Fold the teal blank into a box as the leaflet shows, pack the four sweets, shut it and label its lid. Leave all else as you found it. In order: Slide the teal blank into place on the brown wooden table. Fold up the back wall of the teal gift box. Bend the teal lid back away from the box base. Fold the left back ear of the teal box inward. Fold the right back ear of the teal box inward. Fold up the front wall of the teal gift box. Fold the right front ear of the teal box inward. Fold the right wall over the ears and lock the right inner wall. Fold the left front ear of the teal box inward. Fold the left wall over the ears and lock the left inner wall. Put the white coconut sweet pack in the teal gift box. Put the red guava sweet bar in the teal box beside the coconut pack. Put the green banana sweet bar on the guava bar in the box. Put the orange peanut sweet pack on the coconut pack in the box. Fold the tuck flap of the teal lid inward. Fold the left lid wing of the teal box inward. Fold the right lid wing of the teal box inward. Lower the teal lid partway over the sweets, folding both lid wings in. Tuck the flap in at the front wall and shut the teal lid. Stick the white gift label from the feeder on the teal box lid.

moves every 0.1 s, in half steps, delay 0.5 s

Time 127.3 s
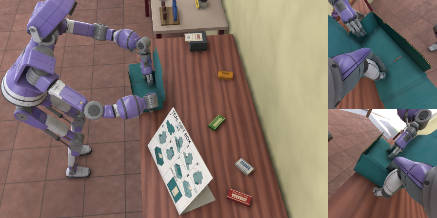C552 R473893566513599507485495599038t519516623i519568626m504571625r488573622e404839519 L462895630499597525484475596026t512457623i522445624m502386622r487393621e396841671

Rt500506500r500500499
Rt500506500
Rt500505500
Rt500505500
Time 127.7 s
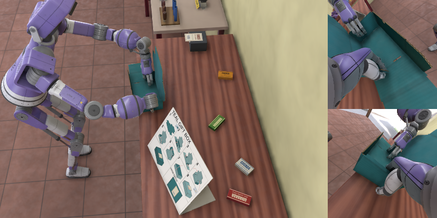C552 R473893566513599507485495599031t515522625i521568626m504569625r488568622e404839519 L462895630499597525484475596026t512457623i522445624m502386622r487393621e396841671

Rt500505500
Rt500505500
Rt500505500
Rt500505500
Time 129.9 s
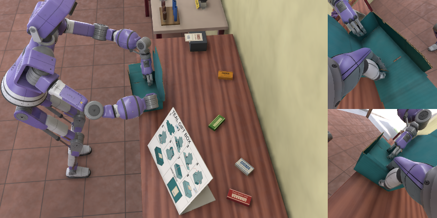C552 R473893566513599509484494599004t515545623i521563625m504565624r488566621e405839519 L462895630499597525484475595026t512457623i522445624m502386622r487393621e396841671

R503500510
hold
hold
hold
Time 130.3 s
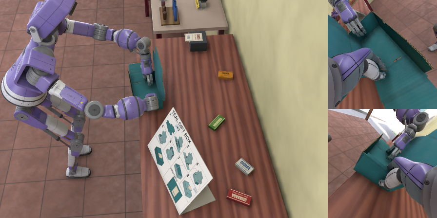C552 R473893566513599511484491598004t515545623i521563625m504564624r488566621e405839520 L462895630499597526484475595025t512457623i522445624m502388622r487393621e396841671

R501504508
R501506508
R501506508t503526485i500484494r500496499
hold
hold
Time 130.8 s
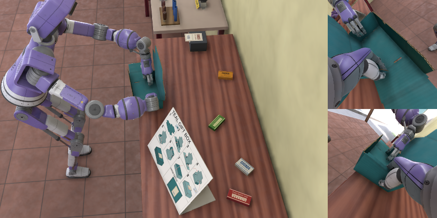C552 R473893567512598514483488598004t515545623i521563624m504564624r488566621e405839521 L462895630499597526484474595024t512457623i522445624m501390623r487393621e396841671

R501508508t501514494i499492498m500497499r500498499
R501508508500502500500t500501500i499500500m500501500r500501500
R503510508499506488500t500499500i499501500
R505510508500510474500t500499500i500502500m500502500r500502500
R503510508501512468500t500500499i500503500m500503500r500503500e456526450
R503506506501512466500t499501499i500503500m500503500r500503500
R503506506501512466500t499488499i500510500m500510500r500508500
R505506506501512466500t498477500i500517500m500515501r500513501
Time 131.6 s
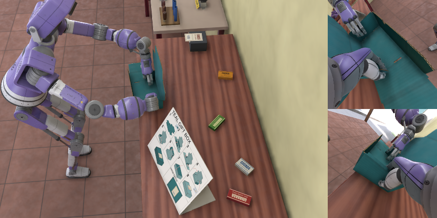C552 R474894568516598513485489598008t516541624i521563625m504565624r488566621e404840519 L462895630499597526484475595024t512457623i522445624m501389623r487393621e396841671

R505506506501512466500t499469499i500524499m500522500r500517500
R506506504499514466500t500476500i500526498m500518500r500517501
R504506504499512466500t500487500i500522497r500512500
R504508504501510468500t500496501i500514498m500503500r500505500
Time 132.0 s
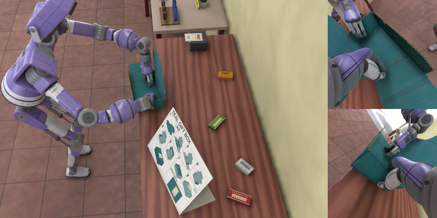C552 R475894569540591511491492599019t516536624i521569625m504570624r488571621e395846510 L462895630499597526484475595025t512457623i522445624m501389623r487393621e396841671

R504516502502508480500i500496502r500500499
R502526500i500488503
R502536500i500487502r500497500
R500544500498500500500i500496501
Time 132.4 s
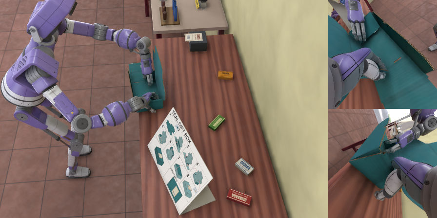C552 R477895570563578506499494600076t515506624i521600623m504593625r488591622e387850506 L462895630499597526484475595025t512457623i522445624m501389623r487393621e396841671

R500546500t501508500i500496501m500497500
Rt501518499i500491501m500495500
Rt501525498i500486501m500493500
R502542498t501515499i500490501m500496500
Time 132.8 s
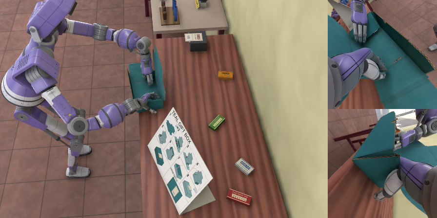C552 R477896570569572505502492600075t515505624i521596625m504593625r488591621e384852505 L462895630499597526484475595025t512457623i522445624m501389623r487393621e396841671

Rt500501500i500496500m500499500
Rt500491501i500499500m500502500
R502540498t500488501i500501500m500503500 L496516506t500494498i499507498m502504502
R502534498t500490501i500502500 L492482505507498507500t500498499i500502499m501501500
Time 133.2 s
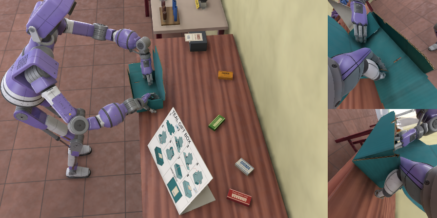C552 R477897570567574504502493600055t515521624i521591626m504589625r488589622e385852506 L462895630500597526484475595025t512457623i522445624m501389623r487393621e396841671

R502526498t500492500m500502500 L486444505504494504500t500501500i500499500m501500500
Rt500495500i500501500 L486426501496484500500i500498500m499498499r500499500
Rt501496500 L482440502488474499500t501501500i500498500
R502526500 L480454504484468499500t501502500i500498500
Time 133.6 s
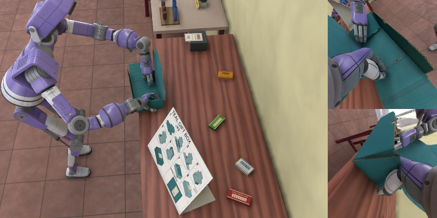C552 R477897570567574504502493600059t515517624i520592626m504590625r488589622e385852506 L462895630499597526484474595025t512457623i522445624m501389623r487393621e396841671

Rt501502500i500498500 L482462502484468497500t501511501i500490501m501501501
Rt501508500i500495500m500498500 L484470501486466497500t502523501i500479501m502503502r500501500
Rt501513500i500492501m500497500 L486480501488464497500t502531501i499476501m502504502e471506532
Rt500509500i500494501 L490490503492464497500t502530500i499474500
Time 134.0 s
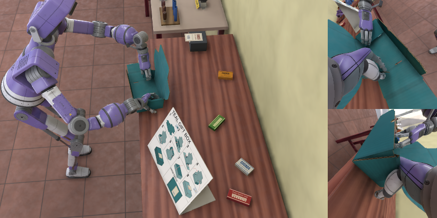C552 R477896570567574504502493600070t515509624i521595626m504592625r488589622e385852506 L458883631496597522473478594027t511459623i522443624m501389623r487392621e393840678

Rt500501500i500498500m500499500 L490494501494464497500t501525500i499477500m501502501
Rt500495500i500501500m500501500 L492498499494464496500t501521499i499483500
Rt500494500 L494500499494464496500t501515498i499489499
Rt500495500i500501500m500502500 L494502499496464498500i500493498
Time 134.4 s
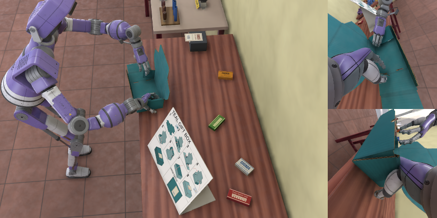C552 R477896570568573504502493600065t515512624i521593625m504591625r488589622e385852506 L454876631495599512452487587050t513474625i523428626m503390624r487393621e387842684

Rt500496500i500501500 L496504498498462498500
Rt500497500 L498504496498462498500
Rt500497500 L498504496496462496500
Rt501501500i500498500 L498506496496464498500
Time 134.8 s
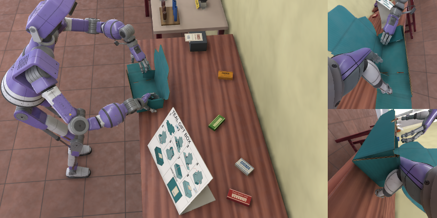C552 R477896570568573504501493600064t515513624i521593626m504591625r488589622e385852506 L451874631496600505428494569096t515509624i521398626m504393625r487393621e381844689

Rt501506500i500496500m500499500 L501506494498464498500
Rt501510500i500495501m500497500 L503506494500464498500
Rt501507500m500498500 L503506492500464500500
Rt500501500i500498500 L503508492498464500500
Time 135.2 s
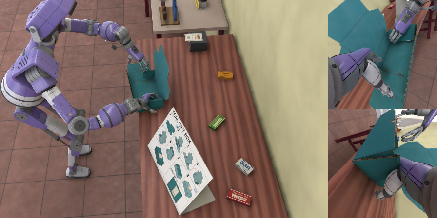C552 R477896570568573504502493600070t514508624i521595626m504592625r488589622e384852506 L450874630498600502412497547096t515512623i521399626m504393625r487393621e377848689

Rt500496500i500500499m500501500 L503506490498462500500
Rt500495500i500501499 L505506490500464500500
Rt500495500i500502500m500502500 L507506491502464502500
L507508491502464504500
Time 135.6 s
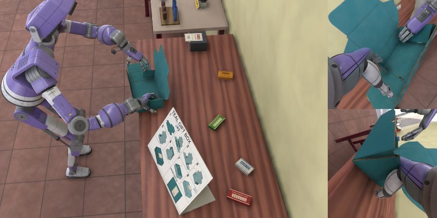C552 R477896570568573504502493600062t515514624i521592626m504590625r488589622e385852506 L450875629499600501403499525096t515512623i521399626m504393625r487393621e377850686

Rt500497500 L509506491500462502500
Rt500499500 L509508491500462502500
Rt501502500i500498500 L509508493500466502500
Rt501506500i500496500m500499500 L508506495500478502500
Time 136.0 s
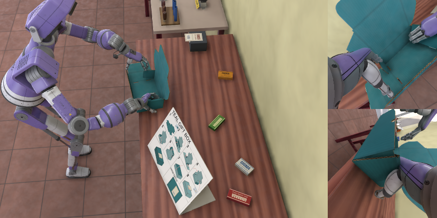C552 R477896570568573504502493600067t515510624i521594625m504591625r488589622e385852506 L450876627499600500400499495096t515512623i521399626m504393625r487393621e379855678

Rt501507500m500498500
Rt500504500
Rt500500501i500500501m501500500
Rt500497500i500501500
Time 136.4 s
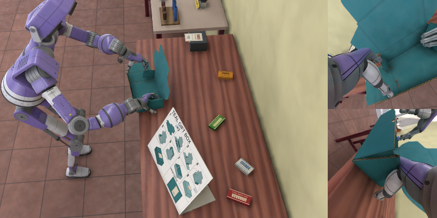C552 R477896570568573504502493600070t515508624i521594626m504592625r488589622e384852506 L451877625497600499405497468096t515512623i521399626m504393625r487393621e382857670

Rt500496500i500501500m500501500
Rt500497500i500501500m500501500
Rt500497500
Rt500499500
Rt501504500i500497500m500499500
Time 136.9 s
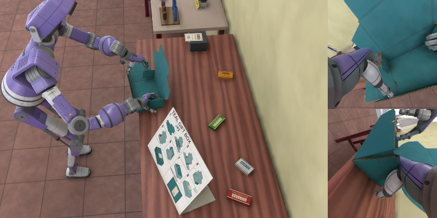C552 R477896570568573504502493600065t515512624i521593626m504591625r488589622e385852506 L451877625497600498407497465096t515512623i521399626m504393625r487393621e383857669

Rt501509500i500495500m500498500
Rt501512500i500493501m500497501
Rt501507500i500496500m500498500
Rt501500500i500499500m500501500
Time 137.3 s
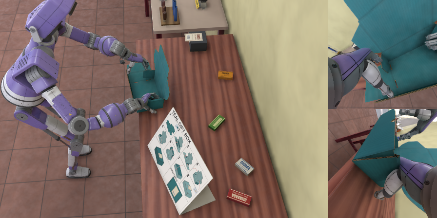C552 R477896570568573504502493600071t514508624i521595626m504592625r488589622e384852506 L451877625497600498407497465096t515512623i521399626m504393625r487393621e383857669

Rt500495500i500501500
Rt500494500i500502500m500502500
Rt500495500i500502500
Rt500496500m500501500
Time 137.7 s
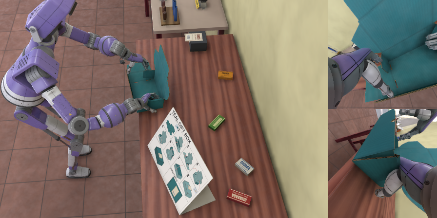C552 R477896570568573504502493600058t515517624i521591626m504589625r488589622e385852506 L451877625497600498406497465096t515512623i521399626m504393625r487393621e383857669

Rt500497500i500501500m500501500
hold
Rt500501500i500499500
Rt501505500i500497500m500499500
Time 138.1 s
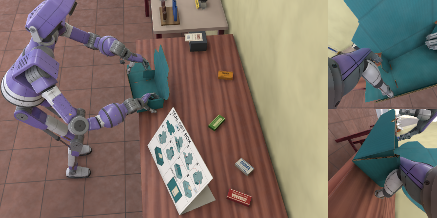C552 R477896570568573504502493600066t515511624i521593626m504591625r488589622e385852506 L451877625497600498406497465096t515512623i521399626m504393625r487393621e383857669

Rt501508500i500496500m500498500
Rt501505500i500497500
Rt500501500i500499500m499500500
Rt500498500i500501500m500501500
Rt500496500
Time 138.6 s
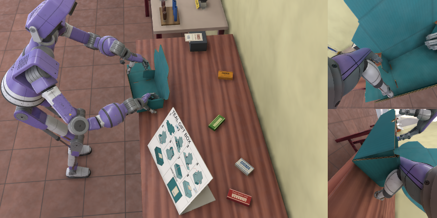C552 R477896570568573504502493600069t515509624i521594626m504592625r488589622e384852506 L451877625497600498406497465096t515512623i521399626m504393625r487393621e383857669

Rt500496500i500502500m500501500
hold
Rt500498500m500501500
hold
Rt500501500i500499500
Rt500503500i500498500m500499500
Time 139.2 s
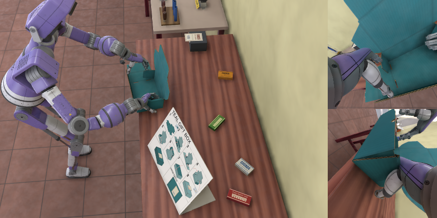C552 R477896570568573504502493600067t515511624i521593626m504591625r488589622e385852506 L451877625497600498406497465096t515512623i521399626m504393625r487393621e383857669

Rt501504500
hold
Rt500501500 L498508498
Rt500499501i500500501 L489518493500496500500
Rt500498501i500501500m500501500 L487520493500494504500e492506499
Rt500497500 L490514495499498506500
Rt500501500i500499500 L494510497497500508500
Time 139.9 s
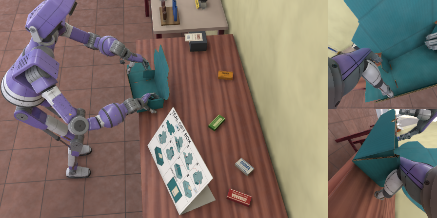C552 R477896570568573504502493600067t515511624i521593626m504591625r488589622e385852506 L451877625497600498406497465096t515512623i521399626m504393625r487393621e383857669

Rt501506500i500496500m500498500 L492510497495500510500
Rt501512500i500493501m500497500 L494508497500500502500
Rt501510500i500495501 L496512498505500492500
Rt500503500i500498500m500499500 L498514498507500485500
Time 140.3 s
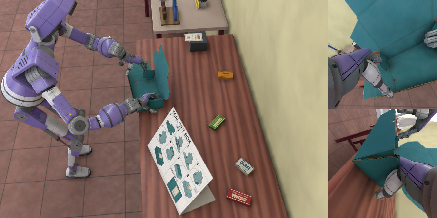C552 R477896570568573504502493600068t515509625i521594626m504591625r488589622e385852506 L449880624496600498407496463096t515512623i521399626m504393625r487393621e381858668

Rt500497500i500501500m500501500 L498514498508500481500
Rt500494500i500502500m500502500 L500510498505500484500
Rt500494500i500502500
Rt500495500i500502500m500502500 L504502500
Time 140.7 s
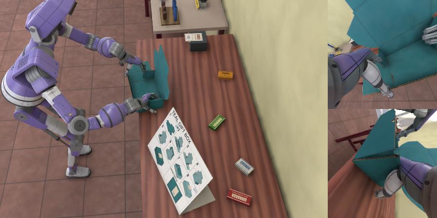C552 R477896570568573504502493600060t515515624i521591626m504590625r488589622e385852506 L447882623493600497408493463096t515512623i521399626m504393625r487393621e380859669

hold
hold
Rt501504500i500497500m500499500
Rt501509500i500495500m500498500
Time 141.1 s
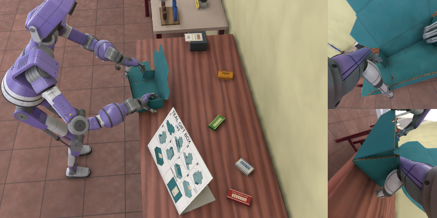C552 R477896570568573504502493600064t515513624i521593626m504591625r488589622e385852506 L446884623505600502407505463096t515512623i521399626m504393625r487393621e377861670

Rt501511500i500494500m500497500 L504502500
Rt501506500i500496500m500498500
Rt500499500i500499500m500501500
Rt500495500i500502500 L504502500
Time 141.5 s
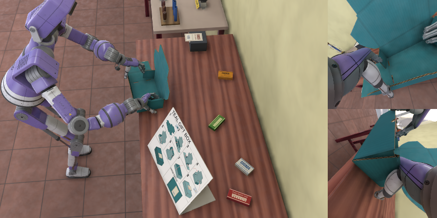C552 R477896570568573504502493600070t514509624i521594626m504592625r488589622e384852506 L446884623505600502407505463096t515512623i521399626m504393625r487393621e377861670

Rt500494500
Rt500494500i500503500m500501500
Rm500501500
hold
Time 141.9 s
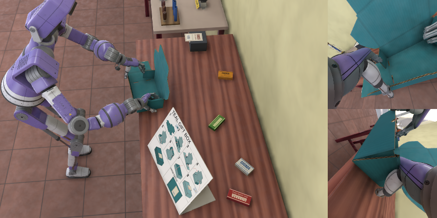C552 R477896570568573504502493600058t515517624i521590626m504590625r488589622e385852506 L446884623505600502407505463096t515512623i521399626m504393625r487393621e377861670

Rt501500500
Rt501505500i500497500m500499500
Rt501508500i500496500m500498500
Rt501506500
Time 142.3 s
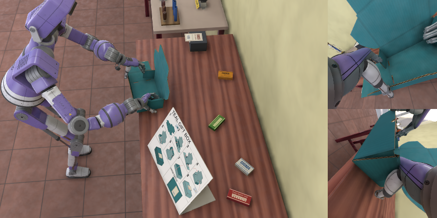C552 R477896570568573504502493600068t514510624i521594626m504591625r488589622e384852506 L446884623505600502407505463096t515512623i521399626m504393625r487393621e377861670

Rt500501500i500499500m500499500
Rt500497500i500501500m500501500
hold
Rt500497500i500501500m500502500
Rt500497500i500501500
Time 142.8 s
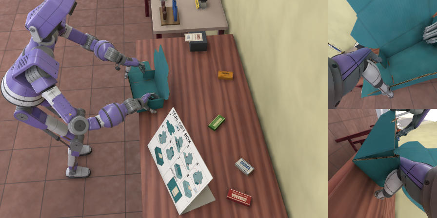C552 R477896570568573504502493600065t515512624i521592626m504591625r488589622e384852506 L447884623505600502407505463096t515512623i521399626m504393625r487393621e377861670

Ri500501500
hold
Rt501502500i500499500
Rt501504500i500498500m500499500
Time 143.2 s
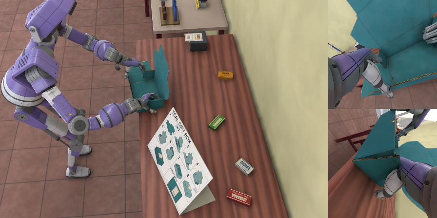C552 R477896570568573504502493600067t515511624i521593626m504591625r488589622e385852506 L446884623505600502407505463096t515512623i521399626m504393625r487393621e377861670

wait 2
Rt500499500
Rt500498501i499500500m500501500
Rt500497501i500501500
hold
Rt500501500
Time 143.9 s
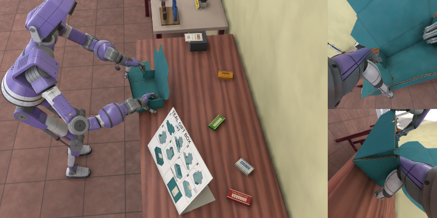C552 R477896570568573504502493600068t515509624i521593626m504592625r488589622e385852506 L446884623505600502407505463096t515512623i521399626m504393625r487393621e377861670

Rt501506500i500497501m500499500
Rt501513499i500493501m500497500
Rt501516499i499491501m500495500
Rt501510499i500494500m500497500
Rt501500500i500499500m501500500
Rt500493501i500502500m500502500
R500520500t500497501i500501500m500501500 L502498500500500502500
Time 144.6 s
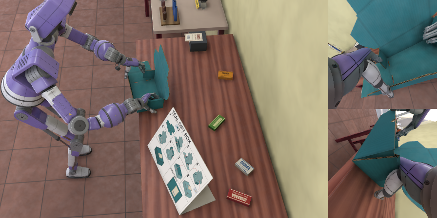C552 R477896570568573504502493600067t515511625i521593626m504592625r488589622e385852506 L446884623505600502407505463096t515512623i521399626m504393625r487393621e377861670

R498502498t501512498i500492500m500497500 L502484500497500506500
R498486500501498494500t502527494i499484500m500493500 L504470498495500510500
R496482504500496496500i499484500m500493499 L504474498497500510500
R496484506500492500500t502522493i500478496m500485498r500497500 L508484501497502508500
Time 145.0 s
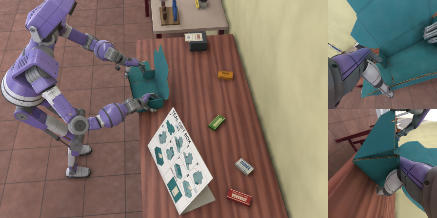C552 R477896570568573504502493600057t515518624i521589626m505589625r488589622e385852506 L447884623505600502407505463096t515512623i521399626m504393625r487393621e377861670

R493492507500490502500t501517494i500478494m500483497r500492500 L522490506497502510500
R495496508500492502500t500508498i500485496m500488499r500487500 L530492507497502510500
R495496508502492504500t499501500i500493498m500495500r500485500 L522496504497502506500
R493494507502490504500t499500501i500496500m500498501
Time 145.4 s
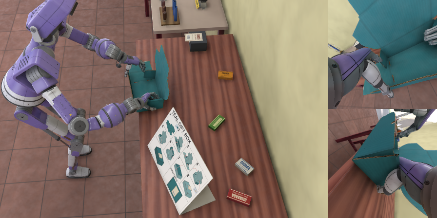C552 R477894570568573505500494600033t516534621i520580627m504583625r488589622e384852505 L447879623500600500407499462096t515512623i521399626m504393625r487393621e380859669

R493494507500490504500t499498501i500499500m500500501 L500500500
R496494506500492504500t499499501r500498500 L500502500
R498498504500494504500t499499501m500499500r500497500 L500512500
Rt499499500i500499500m500498499 L498522500500500502500
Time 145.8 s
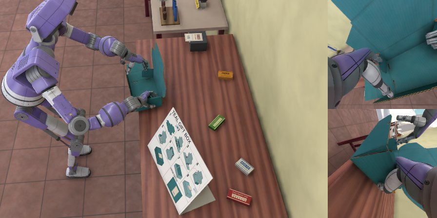C552 R475893572566574509494493600024t516534622i521573625m504573625r488576622e385850505 L451877624494600498407493464096t515512623i521399626m504393625r487393621e384857667

Rt499499500 L494518499500500504500
Rr500499500 L490516499497500510500
Ri500499500m500499500 L490514497495500512500
Ri501500500 L492516497495500510500
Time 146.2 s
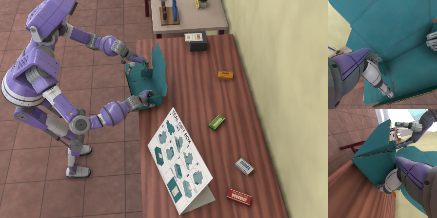C552 R474892573564576513488493599028t515530624i521573625m504573626r488570622e387849505 L452878624494600497407493464096t515512623i521399626m504393625r487393621e383857667

R500500500t501500500 L490520497500500500500m502498501e491504507
L488524497503502494500m502498501
Ri499500500
L496520500
